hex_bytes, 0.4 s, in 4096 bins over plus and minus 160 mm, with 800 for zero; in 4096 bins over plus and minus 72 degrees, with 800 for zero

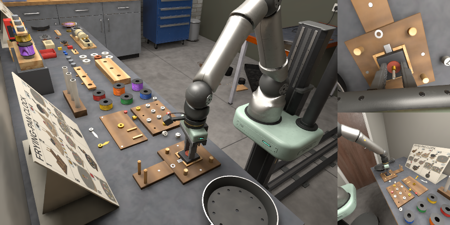R 104 560 577, -1 100 0, -31 0 95, 27. Camera 600, 3 57 82, 100 -6 0

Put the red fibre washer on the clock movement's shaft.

8008008008008008009EF
